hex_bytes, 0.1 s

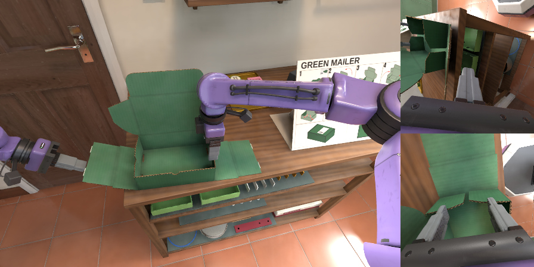R 32 474 380, 0 100 2, 14 2 -99, 74. L -362 504 325, 74 66 11, -65 75 -8, 0. Base. Head -7 48. Camera 559, 0 74 67, 100 0 0

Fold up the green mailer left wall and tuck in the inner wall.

80080080080080080031F80572587382C8037FFFFF800800800800800
